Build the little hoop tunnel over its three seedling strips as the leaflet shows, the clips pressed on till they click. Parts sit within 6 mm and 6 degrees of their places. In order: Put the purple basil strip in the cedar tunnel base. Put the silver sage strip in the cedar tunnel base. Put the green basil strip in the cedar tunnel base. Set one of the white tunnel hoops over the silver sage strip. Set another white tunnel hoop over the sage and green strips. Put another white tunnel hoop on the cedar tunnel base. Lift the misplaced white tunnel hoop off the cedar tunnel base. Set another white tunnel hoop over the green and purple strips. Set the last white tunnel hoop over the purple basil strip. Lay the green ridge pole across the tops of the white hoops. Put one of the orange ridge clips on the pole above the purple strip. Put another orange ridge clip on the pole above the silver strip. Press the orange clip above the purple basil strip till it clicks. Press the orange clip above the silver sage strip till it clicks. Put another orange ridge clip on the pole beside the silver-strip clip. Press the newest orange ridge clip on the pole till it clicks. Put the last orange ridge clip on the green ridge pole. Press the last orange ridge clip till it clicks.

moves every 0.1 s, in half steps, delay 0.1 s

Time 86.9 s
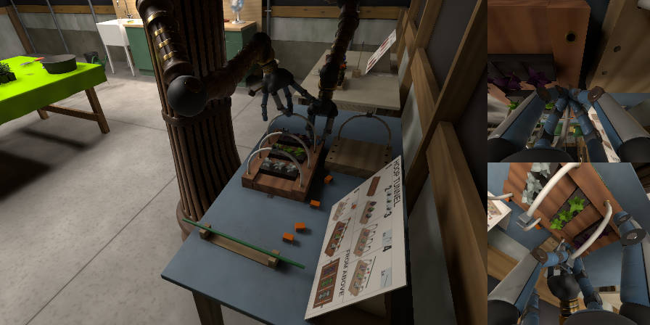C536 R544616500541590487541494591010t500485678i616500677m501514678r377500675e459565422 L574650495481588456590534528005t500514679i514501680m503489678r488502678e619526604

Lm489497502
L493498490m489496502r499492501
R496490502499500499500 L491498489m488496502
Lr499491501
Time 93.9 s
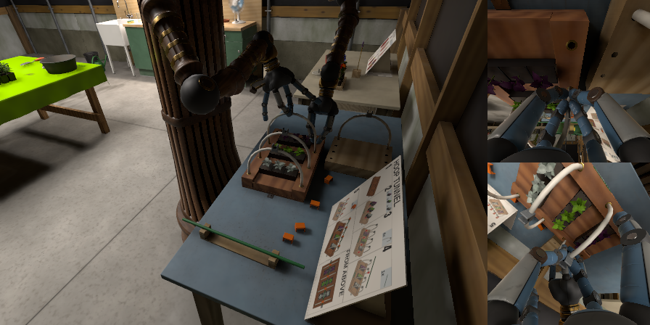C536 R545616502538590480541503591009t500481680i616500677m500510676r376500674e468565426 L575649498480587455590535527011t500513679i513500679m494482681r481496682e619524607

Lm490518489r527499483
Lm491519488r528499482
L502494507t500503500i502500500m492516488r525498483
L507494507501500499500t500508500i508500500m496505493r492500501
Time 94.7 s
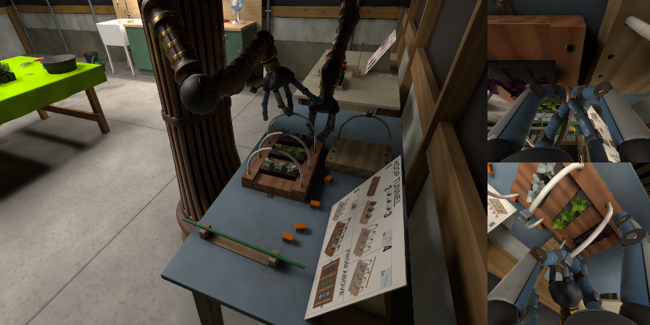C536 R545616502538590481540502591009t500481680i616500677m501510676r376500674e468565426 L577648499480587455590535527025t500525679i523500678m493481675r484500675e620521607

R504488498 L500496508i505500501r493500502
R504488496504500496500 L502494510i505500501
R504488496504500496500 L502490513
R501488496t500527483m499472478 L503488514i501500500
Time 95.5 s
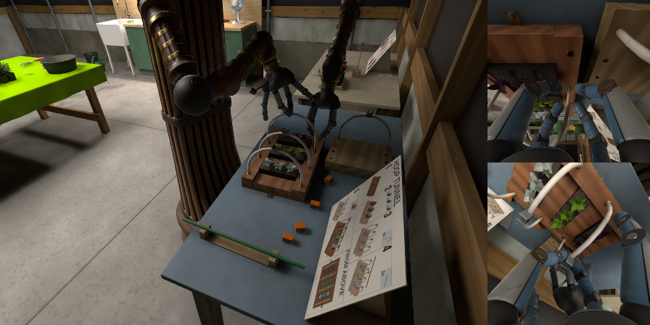C536 R545616501540590485540498592010t500483680i616500677m502511677r376500674e463565424 L578644504480587455590535527039t500529679i530500679m500471679r471500679e620516611

R501490496 L502494507
R503490494500498497500
R501490493501498496500
hold
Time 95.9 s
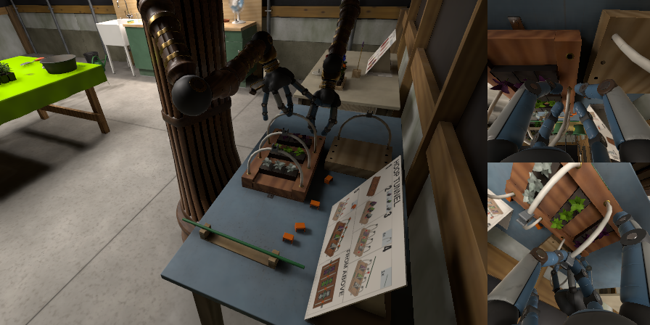C536 R545616501540591486540496592010t500483679i616500677m502512678r376500674e462565423 L579643506480587456590534528039t500529679i530500679m500471679r471500679e620515612

R501490493
Rm498468475 L497498500
hold
hold
R504488496499502499500
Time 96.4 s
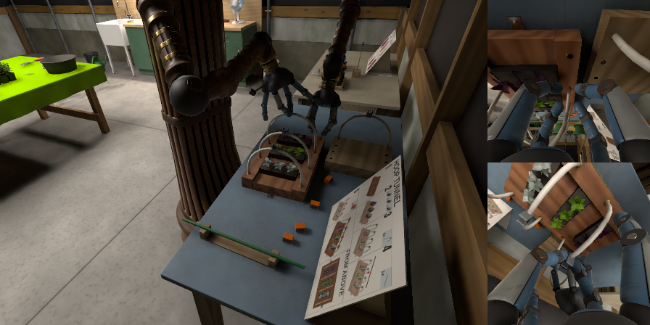C536 R544616501541590487540495592010t500483679i616500677m502512678r376500674e461565423 L579643506480587456590534528039t500529679i530500679m500471679r471500679e620515612

R506486497
R506484497
R507482498496500499500t500525484m497469477
R507482498
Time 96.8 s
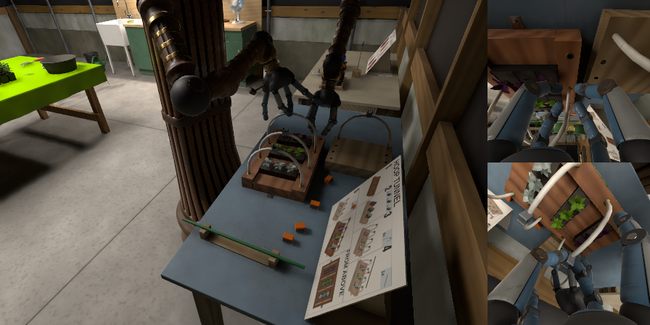C536 R545616501540590486541496591010t500483679i616500677m503512678r376500674e462565423 L579643505480587456590534528039t500529679i530500679m500471679r471500679e620515612

R507482498496500499500
R506482497
R504482496501500496500
R503482494
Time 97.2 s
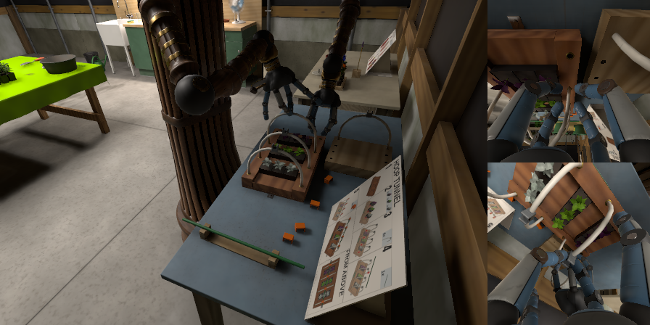C536 R545615501539591484541498591010t500483679i616500677m505512678r376500674e464565424 L579643505480587456590534527039t500529679i530500679m500471679r471500679e620515612

R501484493501500496500
R503484491501498496500
R501484490503498497500
R501484493501500496500
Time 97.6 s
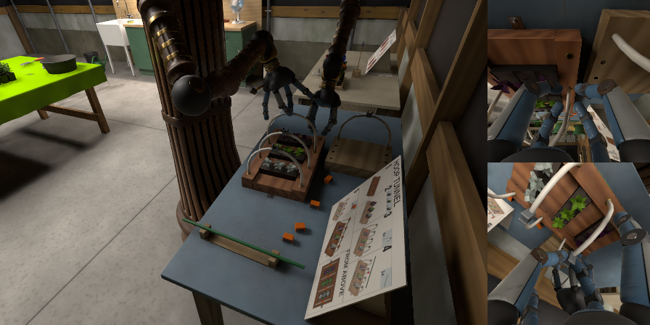C536 R545615500540590486541496591010t500484679i616500677m506513678r376500674e462565423 L579643506480587456590534528039t500529679i530500679m500471679r471500679e620515612

hold
hold
hold
Le496512510
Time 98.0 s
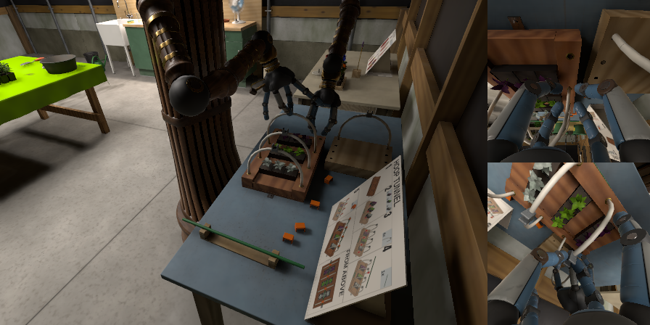C536 R545615500541590487541495591009t500485679i616500677m507513679r376500674e461565423 L579643506480587456590534528039t500529679i530500679m500471679r471500679e620515612

Le489528526
Le484540532
Le481542535
Le480544533
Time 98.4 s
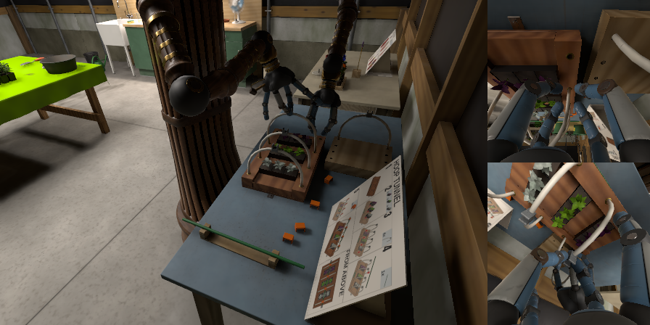C536 R545615500541590487541495591009t500485679i616500677m507513679r376500674e461565423 L579643505480587456590534527039t500529679i530500679m500471679r471500679e618520617

Le478544532
Le475546532
Le471550531
Le468554531
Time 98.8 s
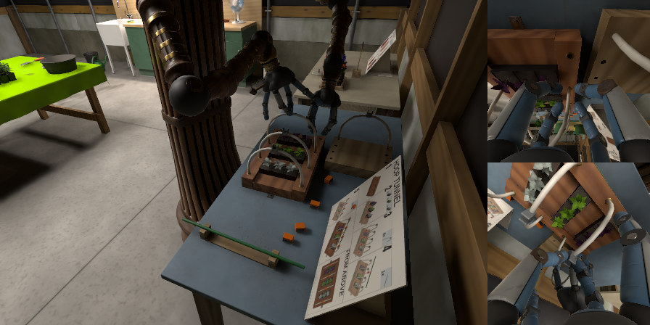C536 R545615500541590487541495591009t500485679i616500677m507513679r376500674e461565423 L579643505480587456590534527039t500529679i530500679m500471679r471500679e613530625

Le467554529
Le464554527
Le463554525
Le461556521
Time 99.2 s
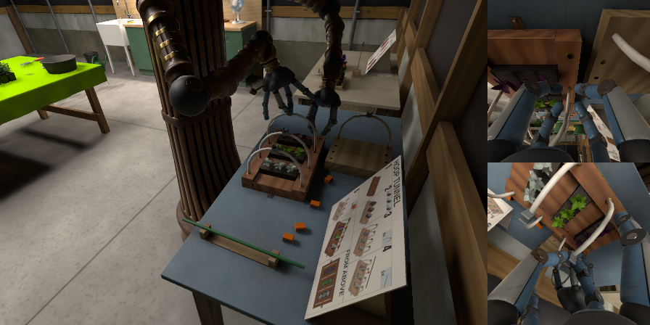C536 R545615500541590487541495591009t500485679i616500677m507513679r376500674e461565423 L579643506480587456590534527039t500529679i530500679m500471679r471500679e606541632

Le458556518
Le455556515
Le455556513
Lt500499500i499500500m500501500r501500500e454556508
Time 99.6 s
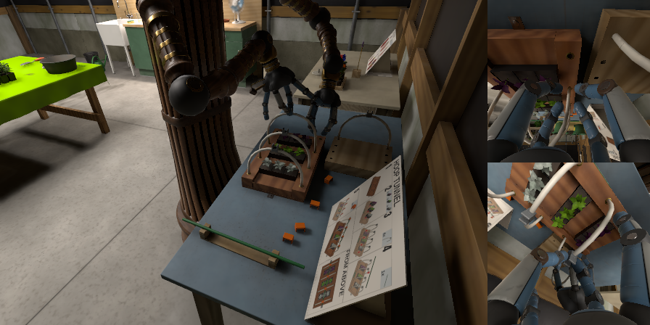C536 R545615500541590487541495591009t500485679i616500677m507513679r376500674e461565423 L579643506480587456590534527039t500529679i530500679m500471679r471500679e596553637

L496500496499502501500t500497499i495500498m500504498r504500498e468540502
L495502487494508503500t500494497i491500496m500509496r508500496e490518493
L494504480490514505500t500499500i499500500m501500500r501500500
L492506476487520507500r498500501
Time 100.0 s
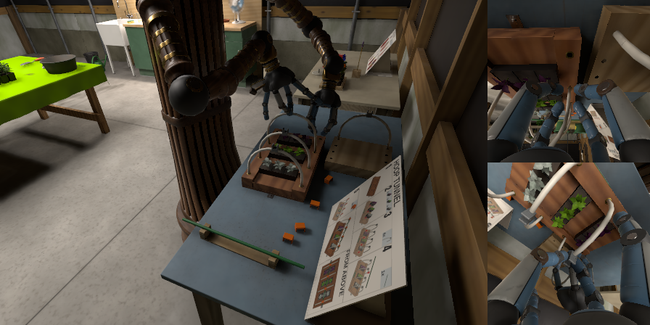C536 R545615500541590487541495591009t500485679i616500677m507513679r376500674e461565423 L579644504478586454590536524032t500526678i526500678m500475677r475500677e590562638

L492506473485524508500t500503502r496500502
L491506472485524508500m500498501
L488504472487518507500
L486502474492512506500t500499500i499500500
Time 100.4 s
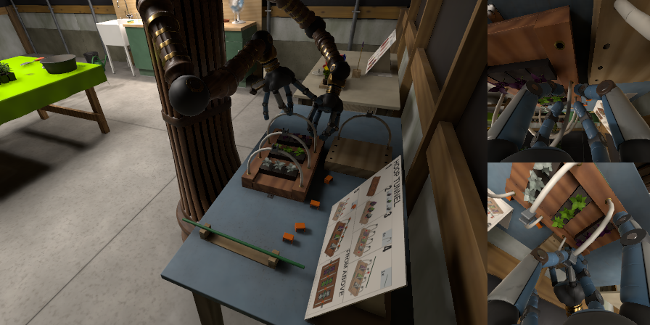C536 R545615500541590487541495591009t500485679i616500677m507513679r376500674e461565423 L577645499465580451590543505036t500528679i527500679m500473679r473500678e593561633

L482500478496508504500t500494500i495500500m500505500r504500501
L480498478
L484498482t500494500i495500500m500505500r505500500
L491498492t500494500i495500500m500505500r506500500
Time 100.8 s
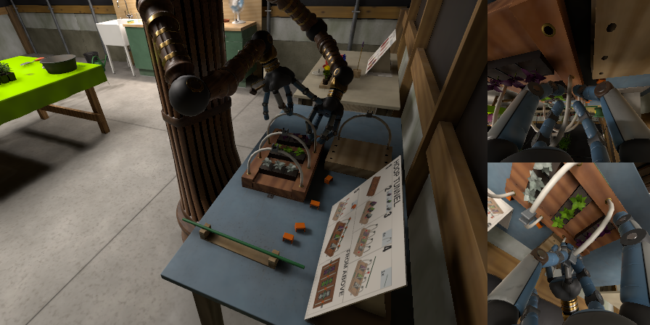C536 R545615500541590487541495591009t500485679i616500677m507513679r376500674e461565423 L574646493459577451589546497028t500523679i524500679m500475679r475500679e593564628

Lt500494500i495500500m500505500r506500500
Lt500494500i495500500m500505500r506500500
L497498500t500494500i494500500m500506500r506500500
Lt500499500i494500500m500506500r506500500
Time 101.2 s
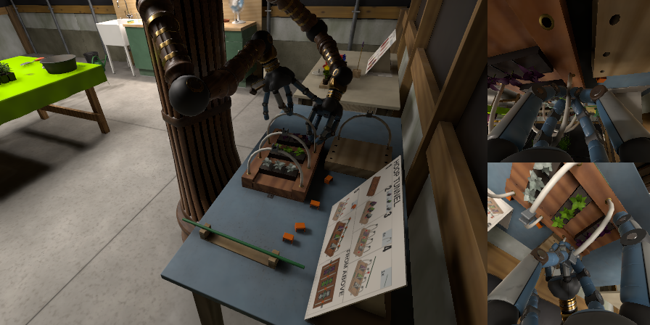C536 R545615500541590487541495591009t500485679i616500677m507513679r376500674e461565423 L573646492459577450589546497016t500517680i519500679m500481679r481500680e593564627

Lt500500499i494500500m500506500r506500500
Li499500499m500501499r507500499
Lt500496498i496500498m500503498r503500498
Lt500487494i483500490m500516491r516500490
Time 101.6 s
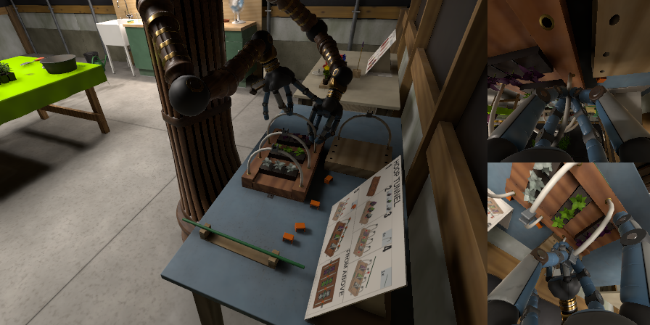C536 R545615500541590487541495591009t500485679i616500677m507513679r376500674e461565423 L573645492459577450589546498013t500517680i516500680m500484680r486500681e593564627

Lt500479488i471500481m499528482r526500481
Lt500482489i473500482m499526483r525500483
Li474501483m499525484
L497494500t500482489i473502482m499527482r526499482
L497492500t500480488i470502480m499530480r529499480
L497490500t500478486i467502477m499532477r532499477
L497488500t500477485i465502475m499534476r533499476
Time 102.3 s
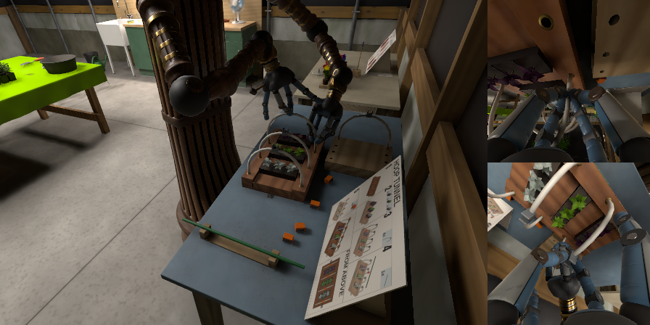C536 R545615500541590487541494591009t500485679i616500677m507514679r376500674e461565423 L573646492459577451589545498007t500513679i514499679m501487679r488501679e594564627

L497488500
L497486500m498533476
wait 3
L497486500
L497484500496500502500
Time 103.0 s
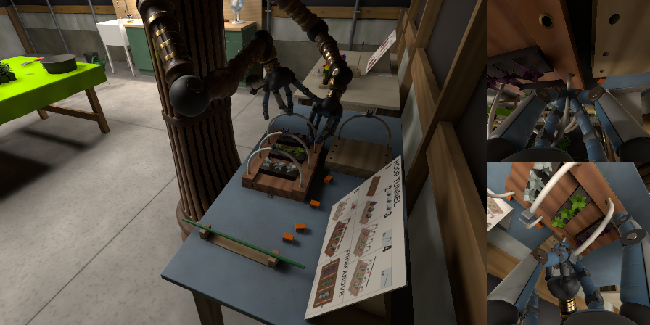C536 R545615500541590487541495591009t500485679i616500677m507513679r376500674e461565423 L573645492460577451589545498007t500514679i514500679m502487679r489501679e594564627

L497482500
L497480497
L496480496
L496480493
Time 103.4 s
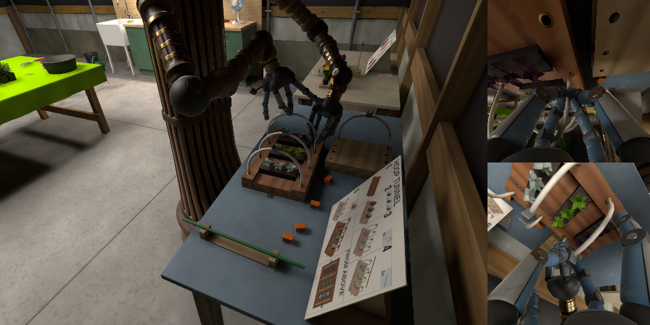C536 R545615500541590487541495591009t500485679i616500677m507513679r376500674e461565423 L573645492460577451589545498007t500514679i515500680m503488679r489502679e594564627

L494480492
L493480490
L493482487
L491482486
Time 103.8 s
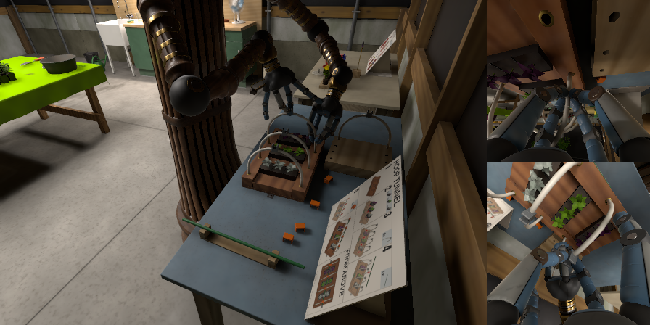C536 R545615500541590487541495591009t500485679i616500677m507513679r376500674e461565423 L573645492460577451589545498006t500514679i516501680m503488678r490502678e594564627

R501486496 L491482486
hold
Lt500476484i462499473m496532476r530498476
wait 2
L491482486493498504500
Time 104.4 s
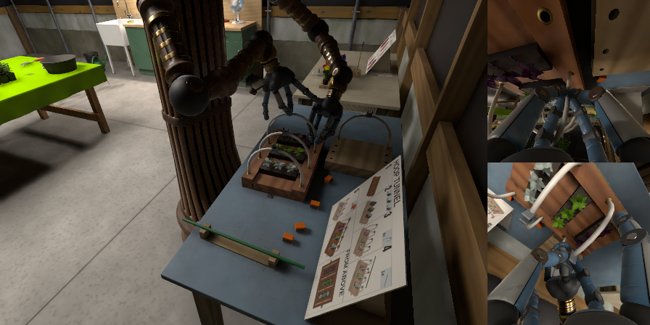C536 R545615500541590487541495591009t500485679i616500677m507513679r376500674e460565422 L573645491460578451589545498006t500514679i517501680m504488678r491502678e594564626

L490482485
L490482485
L490482482
L488482481
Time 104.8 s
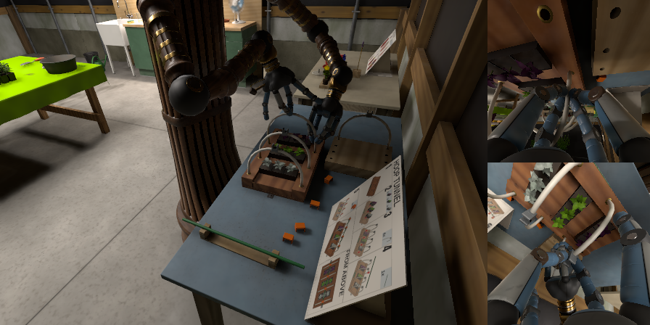C536 R545615500541590487541495591009t500484679i616500677m507513679r376500674e460565422 L573645491459577451589546498005t500514679i517501681m505489678r491502678e594564626

L488482481
hold
Lm496525479r525502480
Lm495525480r526502480
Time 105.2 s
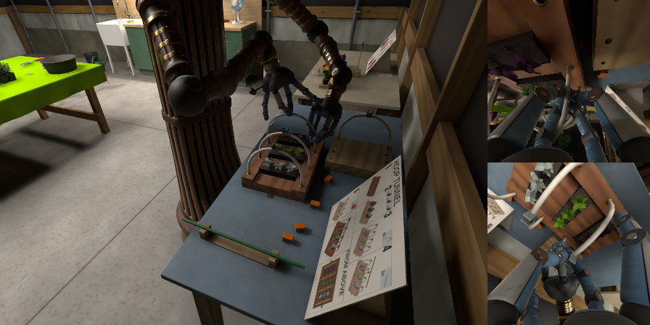C536 R545615499541590487541495591009t500485679i616500677m507513679r376500674e460565422 L571643488458575449588547496000t500510677i516500680m505495675r494498675e593565625

hold
Lt500481487i463500474m496524481r526502481
L500498500t500490492i475500482m496513488r514502488
L501500501t500507499i496500494m496492499r493502499
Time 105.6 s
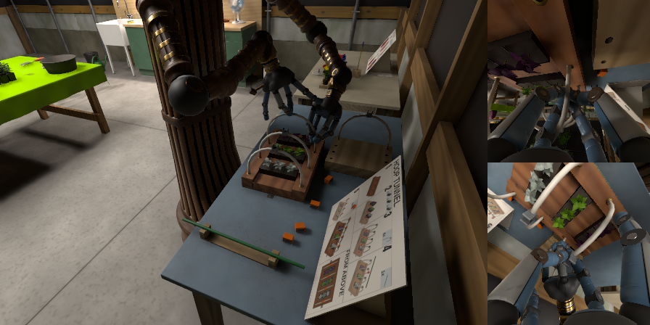C536 R545615499541590487541495591009t500484679i616500677m507513679r376500674e460565422 L571643488458574448588547496000t500510677i516500680m506494675r494498675e593566626

Lt500517502i510500498m496480503r480502503
L502500504i511500500m496477505r480502505
L509500514t500511502i509501500m495477506
L515500525i506502501m494483504
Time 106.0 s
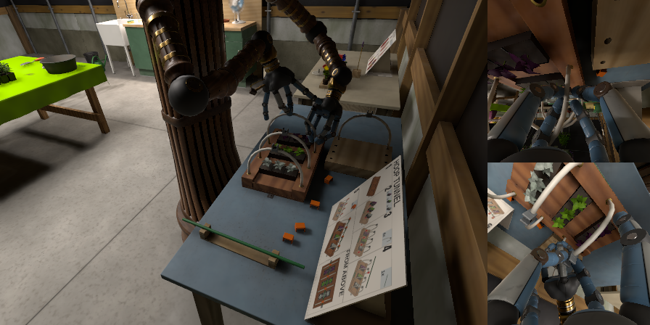C536 R545615500541590487541495591009t500485679i616500677m507513679r376500674e460565422 L571643488458574447588547496023t500524678i523499678m505481676r479500677e592566626

L519500532506500497500t500501500i502501500m493489502
L519502532510498495500t500496500i497500500m497501500r504500500
L516510526515498490500i495500500m500506499r505500500
L511520521519498485500t500496500i495500500m502507499r506500500e529474484
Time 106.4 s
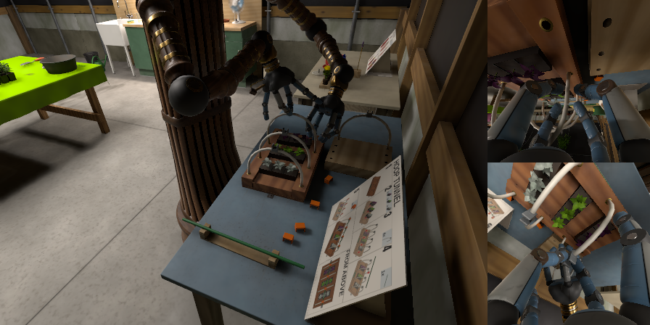C536 R545615500541590487541495591009t500485679i616500677m507513679r376500674e461565423 L576643494460577450589545499042t500527679i528500679m498465680r473500679e593563630

L502530513521496484500t500496501i495500500m502507500r506500500e529480469
L496532504521496484500t500496501i495500500m501506500r506500500e523492461
L494528500518498487500t500495500i495500500m500506500r506500500
L494522500512498490500t500494499i494500499m500507499r506500499
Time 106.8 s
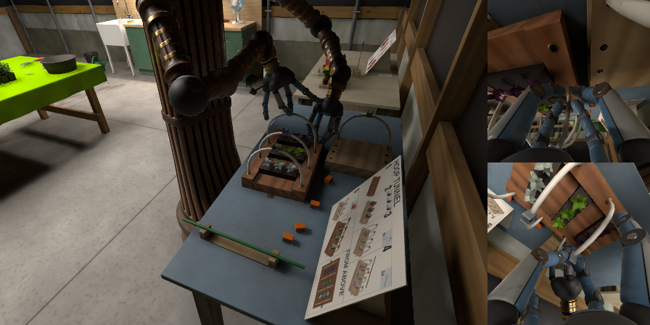C536 R545615500541590487541495591009t500485679i616500677m507513679r376500674e460565423 L577650497470587461593535506028t500521679i522500679m500474680r480500679e598559625

Lt500494499i494500499m500506499r506500499
L496502502t500495500i495500500m500506500r506500500
Lt500496500i496500500m500505500r505500500
Lt500496500i495500500m500505500r505500500
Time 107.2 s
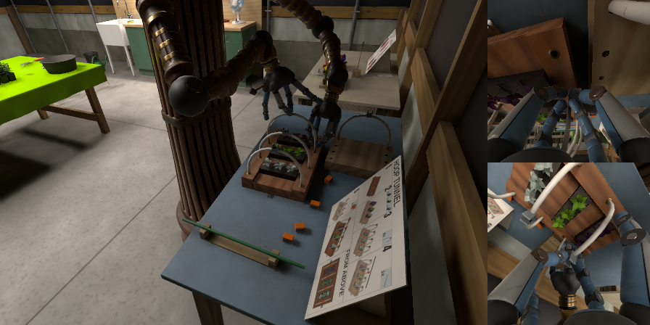C536 R545615500541590487541495591009t500485679i616500677m507513679r376500674e461565423 L577653497474590465595531509014t500514679i515500679m500481679r487500679e599560622

Lt500495500i495500500m500506500r506500499
Lt500495500i495500500m500506500r506500499
L499496499t500494499i494500499m500506499
L497496494500502500500i494500499m500507499
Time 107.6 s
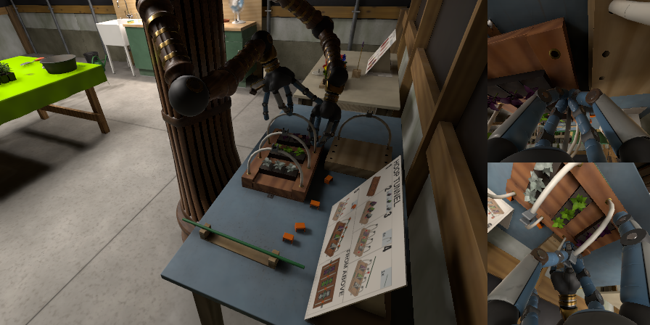C536 R545615500541590487541495591009t500485679i616500677m507513679r376500674e461565423 L577653497474590465595530509006t500511680i512500680m500486680r489499681e599560622

L496496493t500496498i496500498m500505498
L494498492t500493496i491501495m500509495r510501495
L494498492t500492496
L494496492
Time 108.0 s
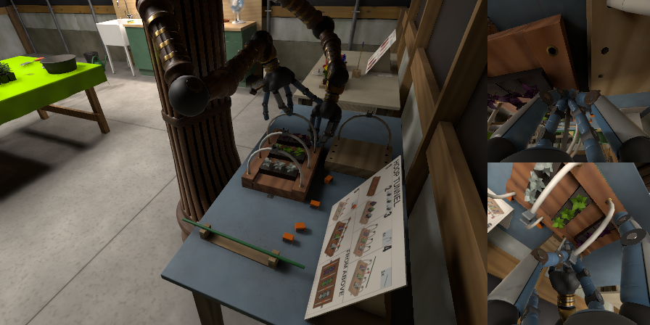C536 R545615500541590487541495591009t500485679i616500677m507513679r376500674e461565423 L577653496474590465595531508004t500511681i511499681m500487681r490499681e600560620

L491496492t500493496i492500496
L490494490m499507496r508500495
L490494490t500494496r508499495
L490494488499500501500
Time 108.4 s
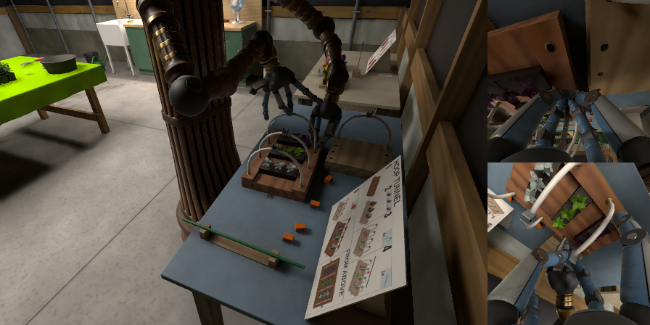C536 R545615500541590487541495591009t500484679i616500677m507513679r376500674e461565423 L577653495474590466595530508003t500511681i511500681m502488680r490500681e600560619

L490492488i492499495r507498496
L488492486i492499495m495505497r508498497
L488492486i492499495
L487490485t500494496m493504498r506498496
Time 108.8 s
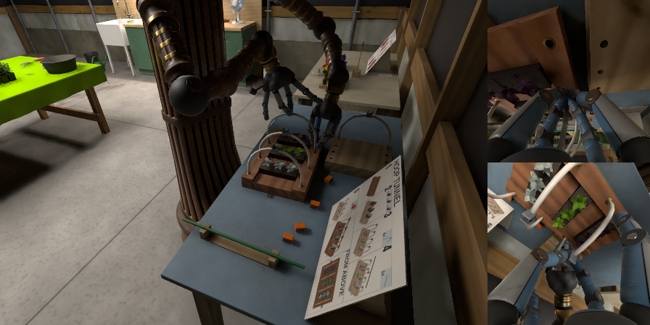C536 R545615500541590487541495591009t500484679i616500677m507513679r376500674e461565422 L576652494474590466595530508003t500512680i513502681m506490678r491500680e600560618

L487492485i491499496m492503498r506497496
L488492486i492499496r505497496
hold
Lm490501499r505496497
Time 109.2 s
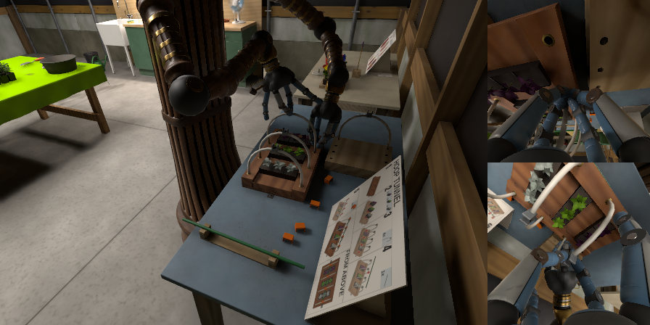C536 R545615500541590487541495591009t500484679i616500677m507513679r376500674e460565422 L576652493474591466595530508003t500513680i513504681m508491677r491501680e601560617

Lt500494497i492499496
Lm489501499
R504486501 Lm489501499
R504486504 Li493500496
R506486505 Lm488500500r506495498
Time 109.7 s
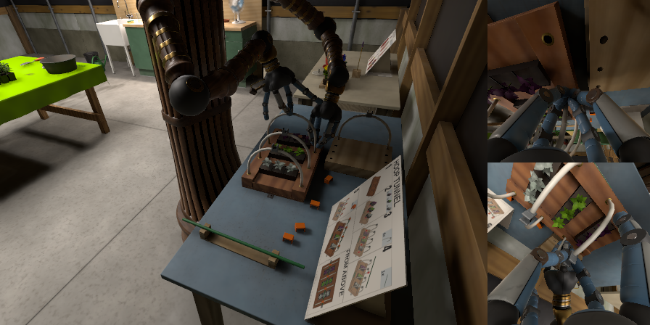C536 R545615500541590487541495591009t500484679i616500677m507513678r376500674e461565423 L576652493474591466595530508003t500513680i513504681m509490676r490501680e601560617

R506486505 L490494490m488500500
R506486508 Lt500495496
R507486510 Li493500496
R507488510 Lm487499500
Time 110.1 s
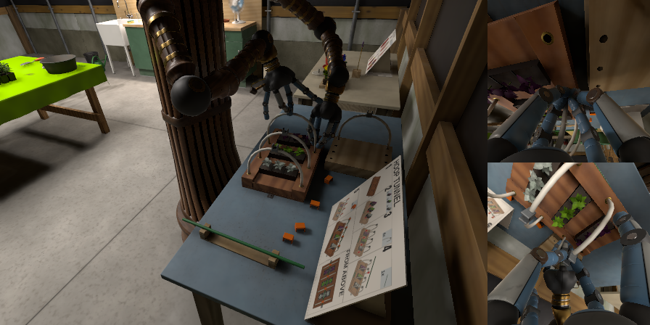C536 R546615500541590486541495591009t500482680i616500677m507511678r376500674e462565423 L576652493474591466595530508004t500513680i513504680m510490676r491501681e601560617

R506488511 Lt500494497i494500496
Li494501497r505495497
Rt500529482m496475481 Li494501497
hold
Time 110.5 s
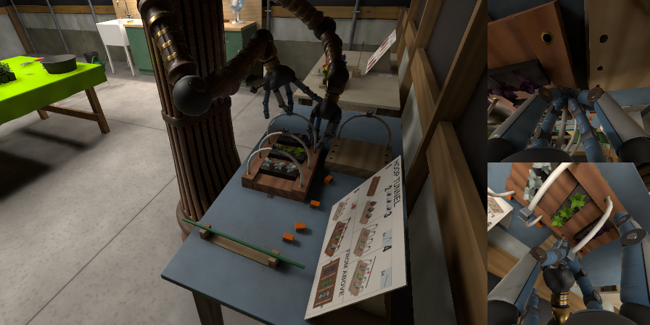C536 R546614501541590486541495591007t500479681i616500677m504506674r376500674e463566424 L576652492474590466595530508004t500514680i513505680m510490676r491501680e601560617

R506492505
Lt500495497
R502492504 Lm486499500r505494497
R499492504 Li495500497
R496494504 L488496492
R493494504501498499500
R490494505 L488494492
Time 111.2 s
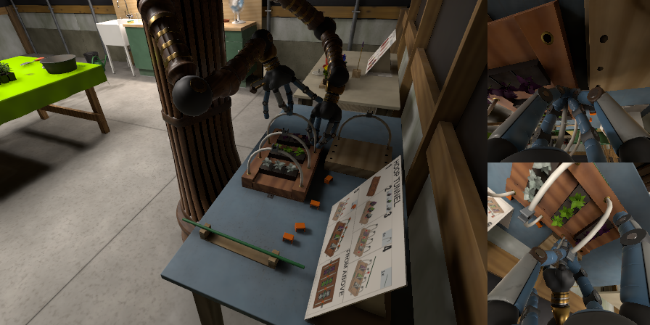C536 R545614501541590486541495591007t500479681i616500677m503506674r376500674e462566424 L576652492474590466595530508005t500513679i513504680m509489675r490500680e600560617

R489494506
R487494507 L487492490
L484490488
R489496506t500528482m501477481 L485490486r505494498
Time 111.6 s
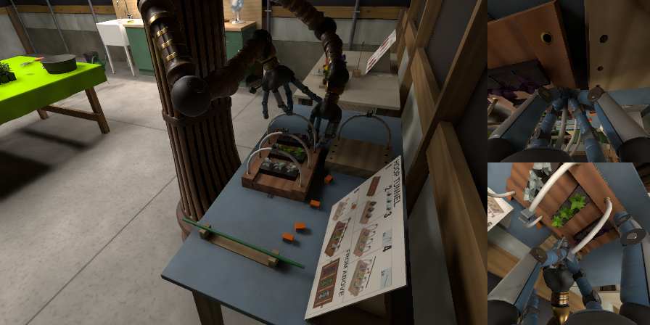C536 R545614501542590486541495591006t500480681i616500677m501505674r376500674e461565423 L576652492474590466595530508005t500513679i513504680m510489675r490500680e601560617

L485490486t500496497i496500497m486499501
L485488486
L487488485
R489496506t499526483m502475480 L487490485
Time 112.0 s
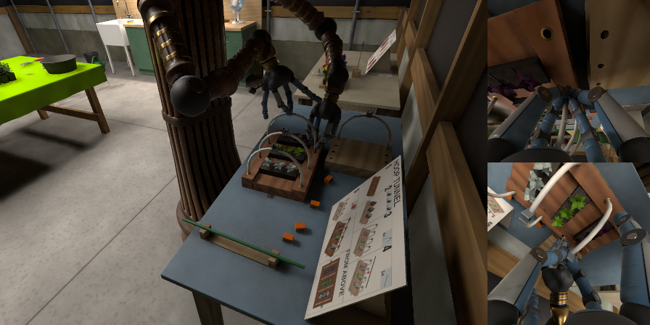C536 R545614501542590486540495591005t500481680i616500677m501506675r376500674e461565423 L575651491474590466595530508005t500513679i513504679m511489675r489499681e601560616

L487490485
L488488483
R492496506t499524485m504475480 L488488483r506497497
Li493498497m485501500r506500497
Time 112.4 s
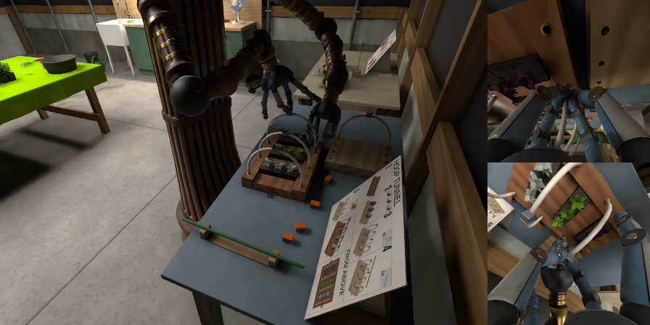C536 R544614501542590486541495591004t500483679i616500677m500507675r376500674e461565423 L574650491474590466595530508005t500513678i515507680m512488675r490497681e601561615

Lt500492496i483495492m495513493r512502493
Rt498523486m505474479 Lt500483491i469493482m498526485r526502484
Rt499523486 Lt500475485i458493471m499537475r537501473
Rt499523486m506474479 Li457492470r535502474
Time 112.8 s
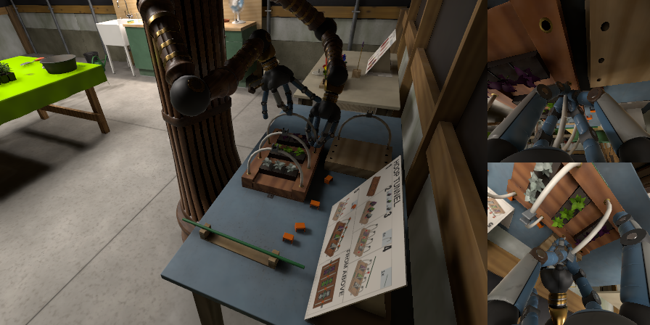C536 R544614501542590486541495591004t500483679i616500677m500507675r376500674e461565423 L574650490474590465595530508005t500510677i518509681m503486678r494497679e601561615

Rt498523486m506474478 L493496496i457491471m500536475r535503474
Rt498523486 L494496500t500477485i456491470m500537474
Rt498522486m507473478 L493498504t500476485m501537473
Rt498522486 L493498507i456490470m502538473r536504473
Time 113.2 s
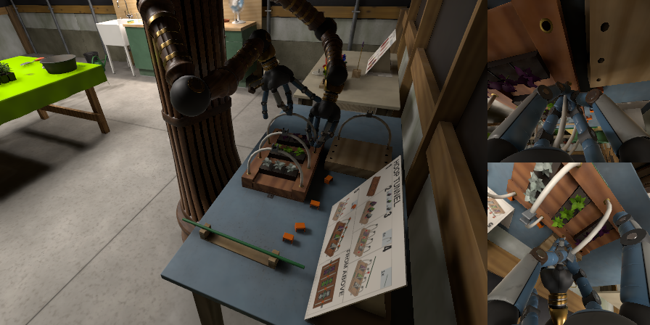C536 R544614501542590486541495591004t500483679i616500677m500507675r376500674e461565423 L574650490475590466595530508003t500509678i517509681m504486679r494496680e601561615

Rt498522486m507473477 L495498511i456490469m503538472
R493498507t497521487 L495498511t500476484m504539472r537504472
R493498510500498500500t498521487m508472477 L493496513500498503500m505539471
R495498514500496500500t498521487 L496494516t499476484i456490469m506540471
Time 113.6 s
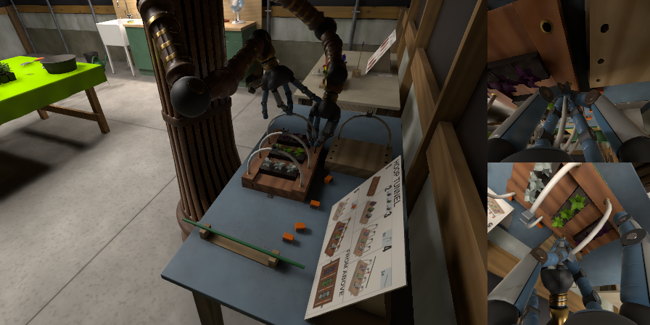C536 R544614501542590486541495591005t500484679i616500677m500507675r376500674e461566423 L574650490475590465595530508003t500508678i516508682m503486680r494496680e601560616

R496498516500494500500t497521487m508472476 L495494517500496503500t499475484
R495498514503494500500t497521487 L495492517500494503500t499475484i456489468r537504472
R493498513503494500500t497521487m508472476 L495492514501494501500t498475484m506540470r536505473
R493498513501492501500t497521488 L493494513503494503500t498475483
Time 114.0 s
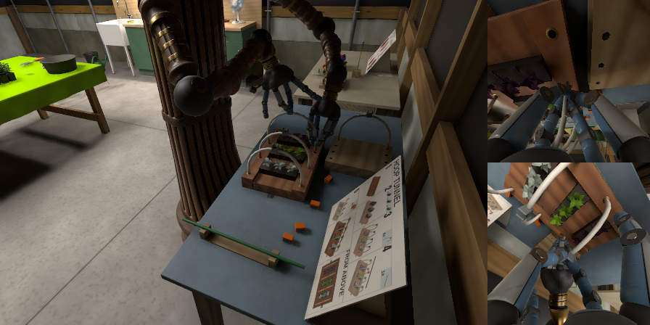C536 R545614503542590487538495592005t500484679i616500677m501507675r376500674e463565424 L575649493476590464595530511003t500508679i516508682m504486680r494496680e599560620

R493498513500492500500t497521488 L493494510503494503500t498475483m507540469
R493498513501494499500t497521487m508471475 L493494510503494503500t498475483
R493498513503494500500t497520487 L493494510t498475483i456488468
Rt497520488m509471475 Lt498475483
